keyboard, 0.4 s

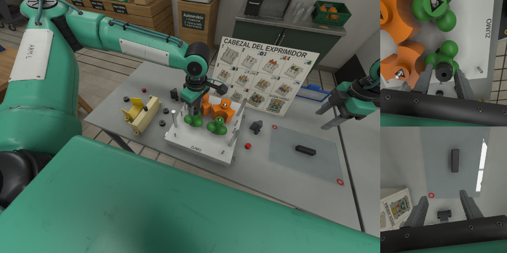R 483 387 281, 0 100 -1, -24 -1 -97, 59. L 19 416 353, 0 100 1, -64 1 -77, 41. Base. Camera 1387, 0 84 54, 100 0 0

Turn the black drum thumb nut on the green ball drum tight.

L> q47 l1
